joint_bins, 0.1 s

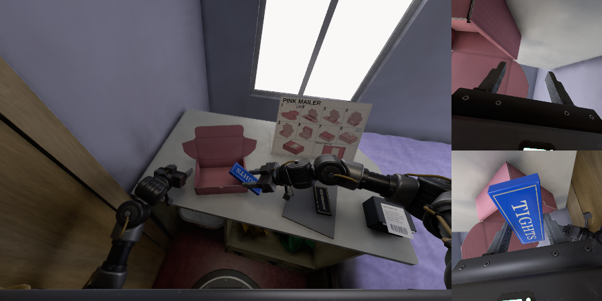R joints 52 45 -78 112 -31 -17 69, 495 -93 131, 32 70 -64, -88 46 6, 57. L joints 1 10 -8 114 -21 -55 21, 556 190 110, 80 -22 -56, 27 96 0, 72. Torso joints 847. Base. Head 0 49. Camera 128 0 720, 66 0 -75, 0 -100 0

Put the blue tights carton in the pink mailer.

137 118 125 116 116 136 125 125 128 128 128 128 128 128 128 168 128 128 128 128 128 128
